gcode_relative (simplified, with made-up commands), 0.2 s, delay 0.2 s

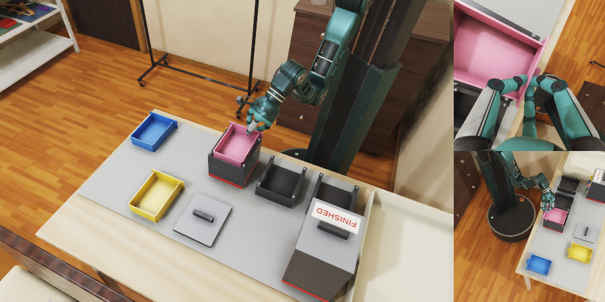R 488 72 133, 22 -27 -94, -87 -50 -6, 0, tips 0 -11 152, 5 3 150, -7 4 151. Base. Camera 947 693 900, -33 -57 -76, -87 49 1

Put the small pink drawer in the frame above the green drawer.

G91 G1 X3.3 Y2.0 Z-4.9 A0.0 B0.0 C0.0 S17.6
M100 (index) 0.0 0.0 -1.0
